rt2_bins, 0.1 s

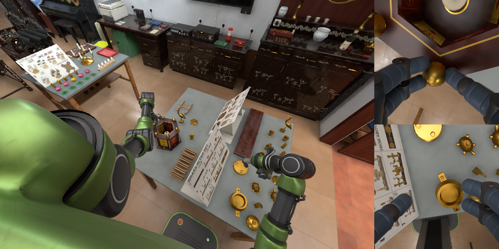R 463 -127 1146, 17 -2 -99, -9 -100 0, 53, tips 0 -36 145, 12 35 146, -12 34 146. L 549 546 984, 21 5 -98, -94 -26 -21, 16, tips 0 16 145, 12 -16 146, -12 -17 146. Base. Head 28 53. Camera 100 37 1820, 53 28 -80, 47 -88 0

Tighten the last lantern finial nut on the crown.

0 128 128 128 128 128 128 147 128 128 128 128 128 128 128 128 128 128 128 128 128 129 85 252 128 128 128 128 128 128 128 128 128 128 128 128 128 128
